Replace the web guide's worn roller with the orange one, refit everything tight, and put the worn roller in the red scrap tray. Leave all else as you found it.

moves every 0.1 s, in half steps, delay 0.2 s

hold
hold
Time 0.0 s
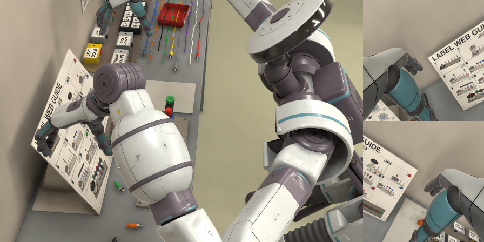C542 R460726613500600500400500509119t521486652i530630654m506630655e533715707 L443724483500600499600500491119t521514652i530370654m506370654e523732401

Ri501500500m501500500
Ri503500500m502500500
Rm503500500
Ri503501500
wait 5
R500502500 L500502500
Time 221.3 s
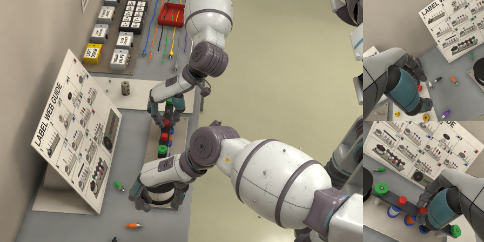C542 R493774563500600500400500509010t521542653i534572654m509573654e533682669 L492747462500600500600500492044t521474653i530410655m506410654e602678381

Ri498489496
Rt502522492
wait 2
R497502500
R497504500
R497508500
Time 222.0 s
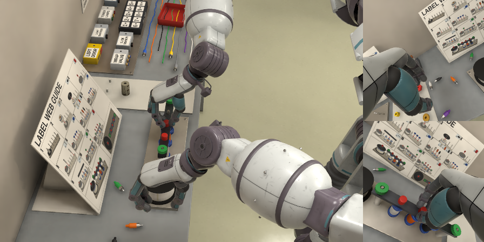C542 R494774563500600500400500509007t522544653i534571654m508572654e533682669 L492747462500600500600500492044t521474653i530410655m506410654e602678381

R497510500
R497510500
R497512500
R497512500
hold
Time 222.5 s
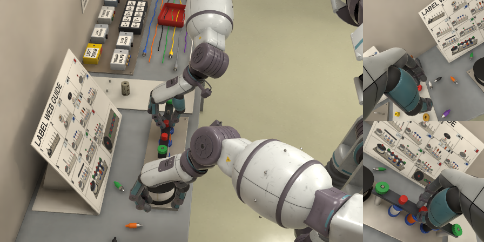C542 R494775562500600500400500509006t521545653i534571654m508571653e533683669 L492747462500600500600500492044t521474653i530410655m506410654e602678381

hold
Rt503527489i498488495m500490496
R497512500t503529488
Ri497488495m500489495
R497514500
Rm499489495
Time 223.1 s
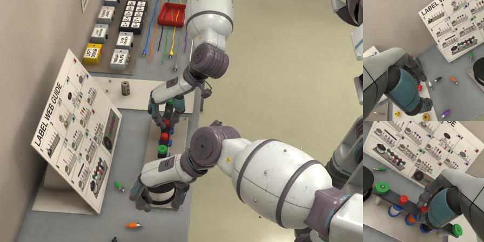C542 R494775562499600500400499509005t521545653i534570653m509571653e533683669 L492747463500600500600500492044t521474653i530410655m506410654e602678381

R499514502
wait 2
R499508502e495496496
R499502502e497492498
R497496500e498490499
R497492500
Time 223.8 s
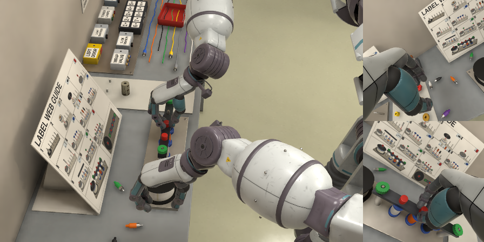C542 R494775562499600500400499509006t521545653i533570653m508571653e533683669 L492748462500600500600500492044t521474653i530410655m506410654e602678381

R497490500
hold
hold
hold
R500500500
hold
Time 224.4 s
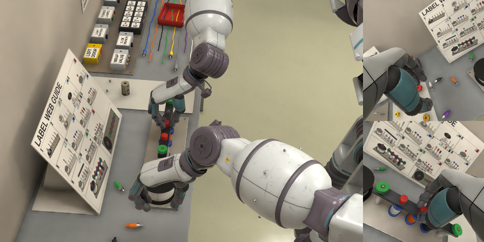C542 R494775562500600501400500509006t521545653i533571654m508572654e533682669 L492747462500600500600500492044t521474653i530410655m506410654e602678381

hold
hold
Rt503524491i498488496m500490495
Rt501510497i499495498m500496498
Rt500499500i500501500m499500500
Rm500501500
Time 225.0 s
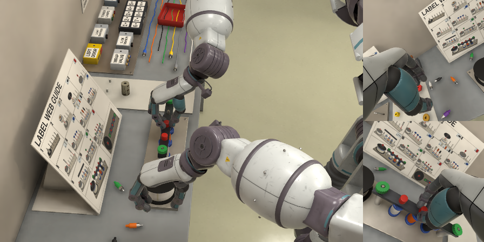C542 R494775562500600500400500509006t521545653i534571654m509572654e533682669 L492747462500600500600500492044t521474653i530410655m506410654e602678381

Ri500501500
Rt500500499i500501500m500501500
Rt500499500i500502500m500502500
Rt500494500i500507500m500506500
Rt501489500i500512500m501512500
Rt501491500i500509500m501509500
Rt500495500m500504500
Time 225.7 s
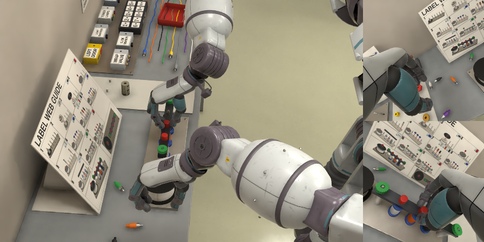C542 R494775562500600500400500509015t521540653i534575654m508576654e533682669 L492747462500600500600500492044t521474653i530410655m506410654e602678381

Rt500499500
R502498501
R502478504
R503454512
R506450541e528464542
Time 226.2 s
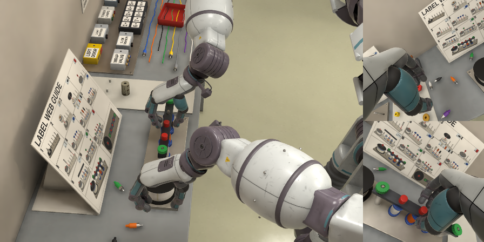C542 R494775563500600500400500509032t521532653i534584654m509584654e533682669 L492747462500600500600500492044t521474653i530410655m506410654e602678381

R513466571e548468568
R517484598e567478586
R518496609e581488595
R520500610e589492594
R518500609e596492589
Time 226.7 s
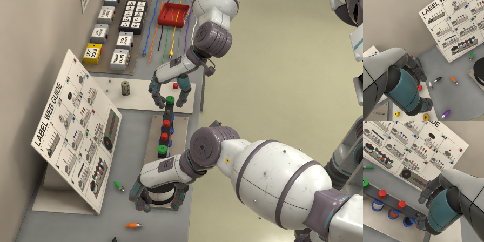C542 R497766578500600501400500509032t521532653i534584654m509584654e542675682 L492747462500600501600500492044t521474653i530410655m506410654e602678381

R517500608500500500500e601492582
R517500608e606494579
R518504609e608496573
R517506610e612500565
R516516602e603506554
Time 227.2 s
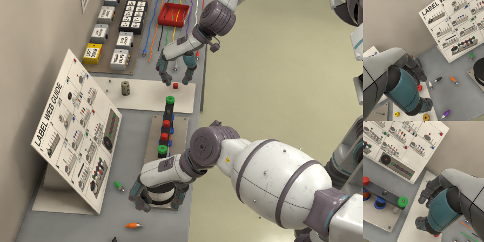C542 R501766607500600500400500509032t521532653i534584654m509584654e567674704 L492748462500600501600500492044t521474653i530410655m506410654e602678381

R515532591e587516538
R511556570e559520526
R506570551
R503570528
R500558513
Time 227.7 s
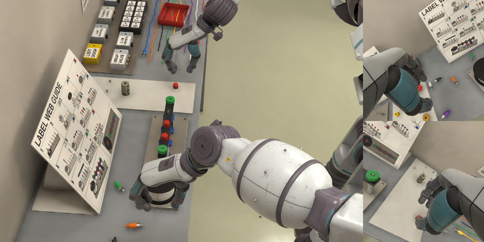C542 R505775630500600501400500509032t521532653i534584654m509584654e591676716 L492747463500600500600500492044t521474653i530410655m506410654e602678381

R500536503
hold
hold
hold
R483510512
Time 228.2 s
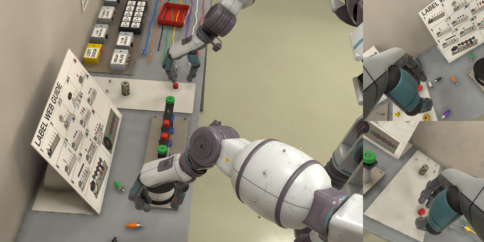C542 R506785632500600501400500509032t521532653i534584654m509584654e591681717 L492747463500600500600500492044t521474653i530410655m506410654e602678381

R470524522e488500496
R470538522e484502495
R480544515
R491540508
R498530503
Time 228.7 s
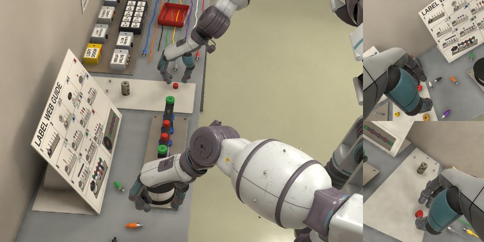C542 R501790636500600501400500509032t521532653i534584654m509584654e589681716 L492747463500600500600500492044t521474653i530410655m506410654e602678381

R500514500
hold
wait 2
R500502500t500501500
R502504501t500504500i500497500m500496500
hold
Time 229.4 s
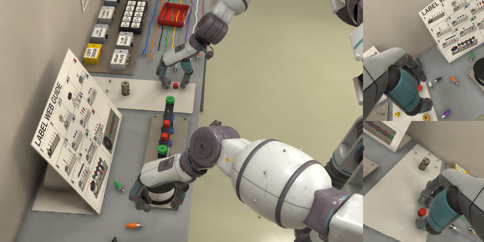C542 R500796637500600501400500509032t521532653i534584654m509584654e587684715 L492747462500600500600500492044t521474653i530410655m506410654e602678381

Rt500504500m500496500
R499502502t500504500i500497500m500496500
Rt500504500m500496500
Rt500505500i500497501m501496501
Rt500506500i500497501m501496501
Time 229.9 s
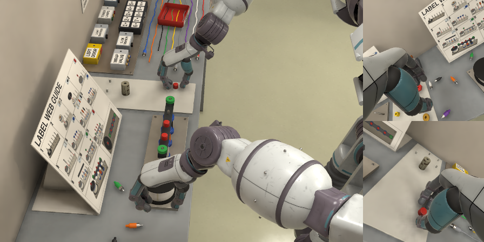C542 R500796637500600501400500509026t521534653i534581654m509579654e587684715 L492747462500600500600500492044t521474653i530410655m506410654e602678381

Rt500507499i500496500m500495500
Rt500508499i500494499m500494499
Rt500507500i500494500m500494500
Rm500495500
R499500502t500501499i500495500m500501500
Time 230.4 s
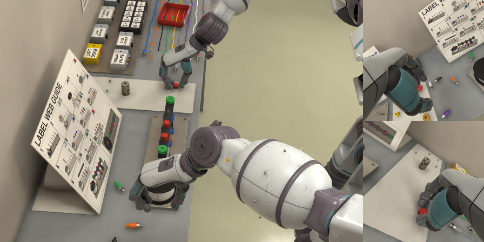C542 R500796637500600501400500509016t521538654i534575654m509572654e587684715 L492747462500600500600500492044t521474653i530410655m506410654e602678381

R499494502i500494500
R499472502i500494500
R500448500t501511498i499498499m499494498
R501428496t502517496i498497497m499492497e518468509
R500418490e515464507
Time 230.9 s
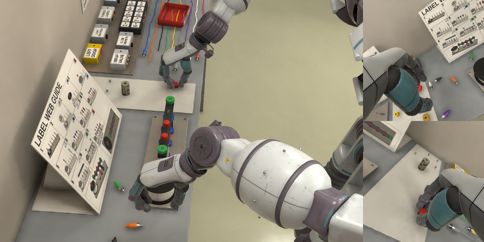C542 R500794637500600501400500509012t521538654i534568656m509572655e588683715 L492747462500600500600500492044t521474653i530410655m506410654e602678381

R497416478t501515496i499494498m500492497e505464504
R497420462t500516496i499493498m500491497
R494436439t500517495i498492497m499490496
R492448420t500519494i498491496m499488494
R490468403e414484460
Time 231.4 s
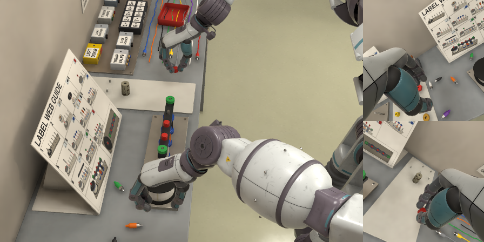C542 R500774633499600501400499509008t522542653i534569655m509571655e591675716 L492747462500600500600500492044t521474653i530410655m506410654e602678381

R490486393i498492497m499489495e400488449
R489494389e395494440
R490500390498500499500e397500434
R489498392e401502429
R490498393e407504424
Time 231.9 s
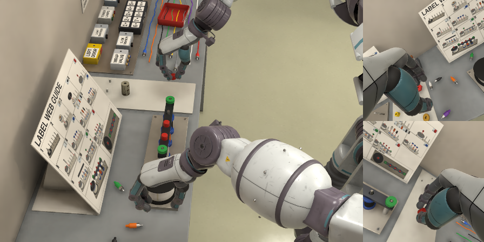C542 R498766608500600500400499509007t522542654i533569654m509571655e570673706 L492747462500600500600500492044t521474653i530410655m506410654e602678381

R493498400500498500500e417506424
R491502411e429506431
R494518439
R496524466
R500516487
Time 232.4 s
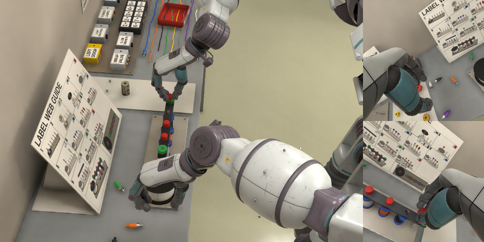C542 R495766582500600500400500509007t522542654i533569654m509571655e547673687 L492747462500600500600500492044t521474653i530410655m506410654e602678381

hold
hold
hold
R500502500
R498504499
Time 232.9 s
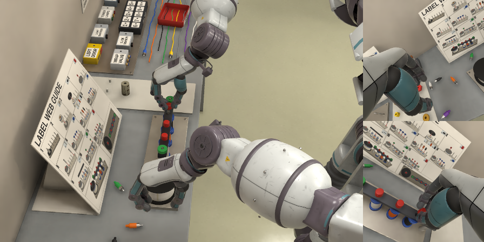C542 R495769577500600499400500508007t522542654i533569654m509571655e543676683 L492747463500600500600500492044t521474653i530410655m506410654e602678381

R498506499
R500506500t499518494m500488494
R500508500
R500510500
R500510500
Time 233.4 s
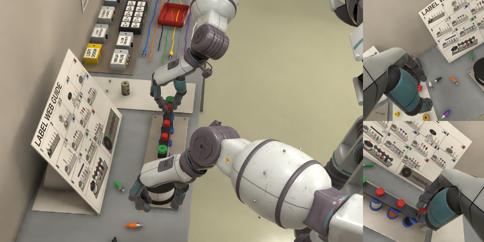C542 R495770577500600500400500508007t522542654i533569654m509571655e543677683 L492747462500600500600500492044t521474653i530410655m506410654e602678381

R500510500
R500512500
R500500500
Ri499494498m498490495
hold
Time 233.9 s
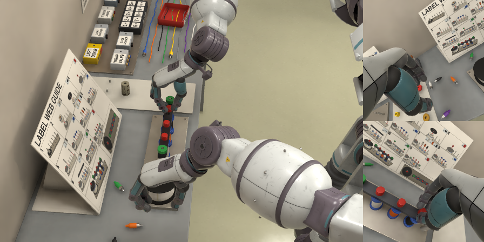C542 R495772577500600500400500508008t522541654i533568654m510570654e543678682 L492747462500600500600500492044t521474653i530410655m506410654e602678381

hold
hold
hold
R500498500
R498498499
R497500498
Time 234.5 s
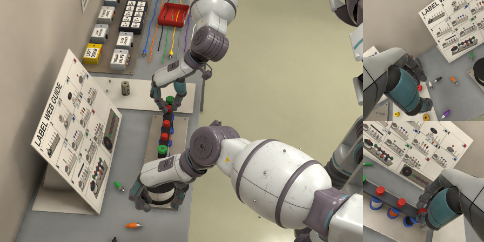C542 R495771577500600500400500508007t521541653i533568654m508570654e543678683 L492747462500600500600500492044t521474653i530410655m506410654e602678381

R498504499
R500508500
R500506500
hold
hold
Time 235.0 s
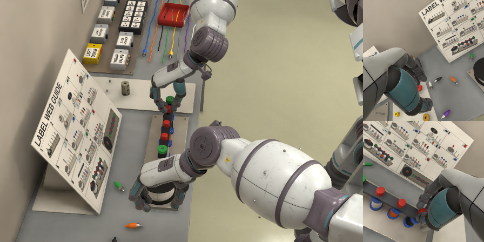C542 R494772577500600500400500508007t521541653i533568654m508570654e543679682 L492747462500600500600500492044t521474653i530410655m506410654e602678381

R501502498t501522493i498492497m500488494
R500506500t501524492i498491497m500487494
R500510500
R500512500
R500510497i498491496m499486493
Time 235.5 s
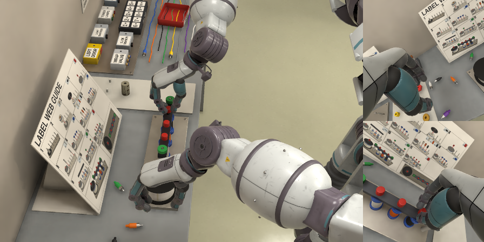C542 R494772577500600500400500508007t521542654i533568654m509570654e543679682 L492747463500600500600500492044t521474653i530410655m506410654e602678381

R500510497
R498512499
R498514499
R500516497
R501516498
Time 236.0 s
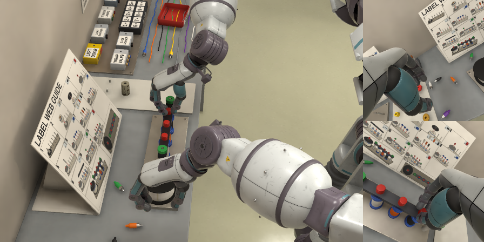C542 R494774577500600500400500508007t521541654i533567654m509570654e543681682 L492747463500600500600500492044t521474653i530410655m506410654e602678381

hold
Rt503526491m499488495
hold
R500512497
R500508497
R500502497e497494498
R500496497
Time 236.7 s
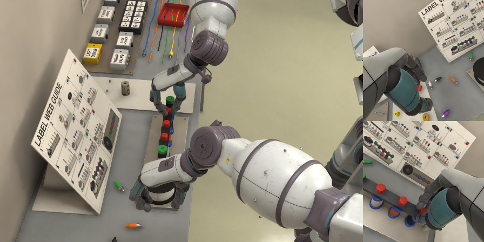C542 R494775577500600500400500508007t521541654i533567653m510570654e543681682 L492747463500600500600500492044t521474653i530410655m506410654e602678381

R500494497
R500494497
hold
hold
hold
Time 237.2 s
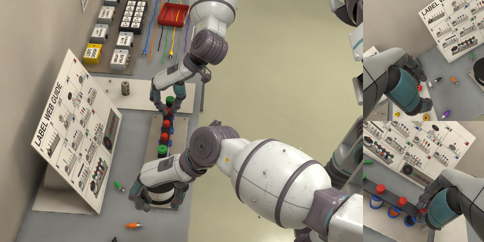C542 R494774577500600500400500508007t521541654i533567654m510571655e542680682 L492747463500600500600500492044t521474653i530410655m506410654e602678381

R501500498
hold
hold
hold
R500500500
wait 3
Rt503523493m498488495
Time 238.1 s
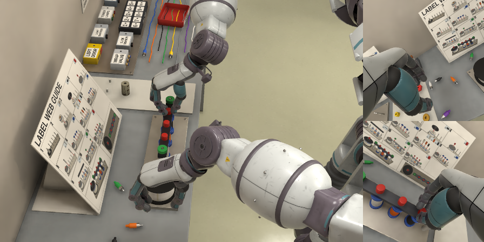C542 R494774577500600500400500508007t521542654i534568654m510571655e543680682 L492747462500600500600500492044t521474653i530410655m506410654e602678381

Rt501510497i499496499m499494498
Rt500499500i500501500m501500500
Rm501501500
Ri500501500
Rt500500499i500501500m500501500
Rt500499500i500502500m500502500
Rt500496500i500507500m500507500
Rt500493499i500513500m499511499
Rt500491499i500513500m499512499
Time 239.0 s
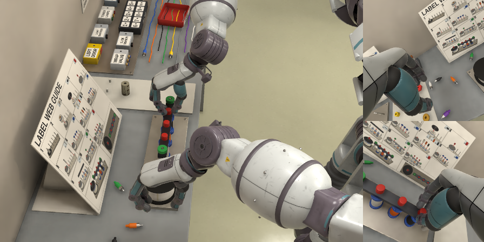C542 R494774577500600500400500508013t521538654i534570654m510573655e543680682 L492747462500600500600500492044t521474653i530410655m506410654e602678381

Rt500491500i500512501m499510500
Ri500508500m500507500
Ri500505500m500503500
Ri500502500
hold
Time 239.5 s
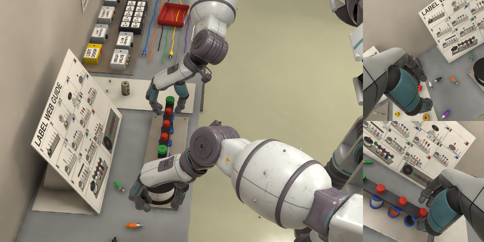C542 R494774577500600500400500508040t521527653i534587655m509588654e543680682 L492747462500600500600500492044t521474653i530410655m506410654e602678381

R496482505
R491456511
R475450534e524464527
R456468562e539468541
R440486585e548480548
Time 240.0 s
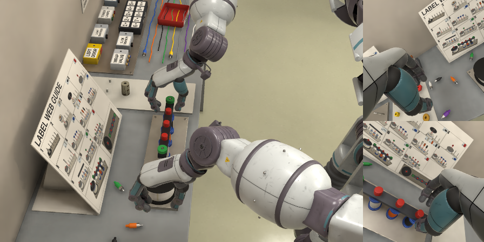C542 R493770578500600500400500508043t521526654i534589655m509589654e544678684 L492747462500600500600500492044t521474653i530410655m506410654e602678381

R433494595e550488550
R431500596e546492544
R433500595e544494538
R433498595e539492531
R434502593e533494526
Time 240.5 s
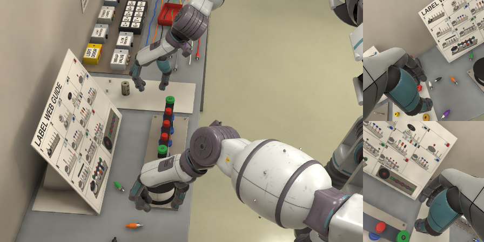C542 R479766598500600500400500508043t521526654i534589655m509589654e555673695 L492748463500600500600500492044t521474653i530410655m506410654e602678381

R443524585e521508519
R451542568499502502500e511518509
R467556545e502526501
R483556522e497526498
R498544506
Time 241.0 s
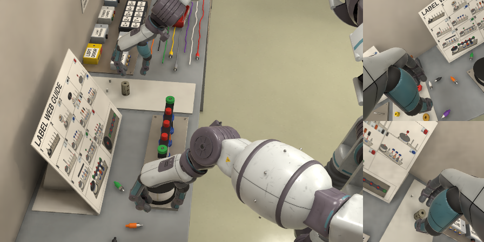C542 R464770621501600500400501509043t521526654i534589655m509589654e561673700 L492748462500600500600500492044t521474653i530410655m506410654e602678381

hold
hold
hold
hold
hold
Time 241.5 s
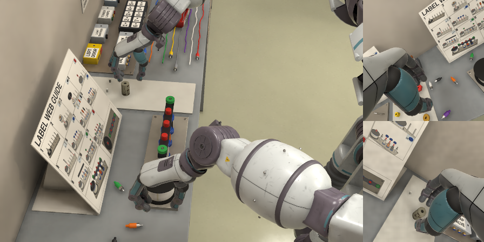C542 R461778624500600499400500509043t521526654i534589655m509589654e561677699 L492747462500600500600500492044t521474653i530410655m506410654e602678381

R484514510
R469528519
R469544519
R479546514
R491542505e489518491
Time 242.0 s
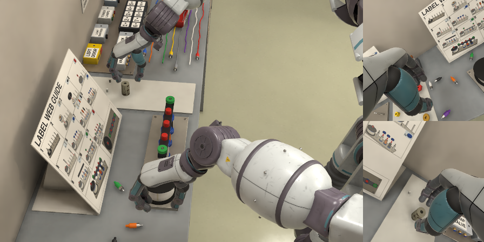C542 R459781625500600500400500509043t521526654i534589655m509589654e560679699 L492747462500600500600500492044t521474653i530410655m506410654e602678381

R498530503e492510494
R501516498
hold
R500500500
hold
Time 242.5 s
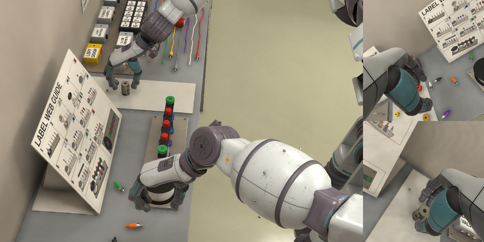C542 R456790627500600499400500509043t521526654i534589655m509589654e557683697 L492747462500600500600500492044t521474653i530410655m506410654e602678381

Rt501504500i500498500m500499500
Rt501507500i500495500m500496500
Rm500496500
Rt500506500i500495500m500496500
Rt500505500i500495500m500496500
